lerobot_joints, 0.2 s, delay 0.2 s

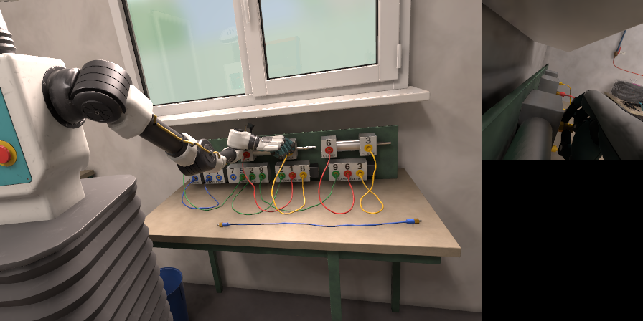R joints 42 18 39 -58 -79 120, 539 -585 142, 18 -59 -79, -41 -77 48, 0, tips 11 38 104, 19 58 108, 7 45 63, -10 43 56, -22 41 51. Torso joints 335. Base. Camera -543 -505 478, 95 10 -29, 6 -99 -14
{"j1.pos": 42.3, "j2.pos": 17.9, "j3.pos": 38.9, "j4.pos": -57.8, "j5.pos": -79.5, "j6.pos": 120.3, "grip.pos": 0, "thumb_x.pos": 11.0, "thumb_y.pos": 37.8, "thumb_z.pos": 104.4, "index_x.pos": 18.5, "index_y.pos": 57.6, "index_z.pos": 108.0, "middle_x.pos": 6.6, "middle_y.pos": 44.6, "middle_z.pos": 62.9, "ring_x.pos": -10.0, "ring_y.pos": 42.9, "ring_z.pos": 55.9, "little_x.pos": -21.7, "little_y.pos": 41.4, "little_z.pos": 51.2, "t1.pos": 334.7, "forward.pos": 0.0, "left.pos": 0.0, "turn_left.pos": 0.0}

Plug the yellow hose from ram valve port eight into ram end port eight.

{"j1.pos": 36.1, "j2.pos": 19.5, "j3.pos": 50.0, "j4.pos": -54.4, "j5.pos": -76.5, "j6.pos": 109.6, "grip.pos": 0, "thumb_x.pos": 21.3, "thumb_y.pos": 60.8, "thumb_z.pos": 87.5, "index_x.pos": 24.7, "index_y.pos": 30.3, "index_z.pos": 86.4, "middle_x.pos": 6.6, "middle_y.pos": 44.6, "middle_z.pos": 62.8, "ring_x.pos": -10.1, "ring_y.pos": 43.2, "ring_z.pos": 55.7, "little_x.pos": -21.0, "little_y.pos": 40.5, "little_z.pos": 52.0, "t1.pos": 334.8, "forward.pos": 0.1, "left.pos": 0.0, "turn_left.pos": 0.0}
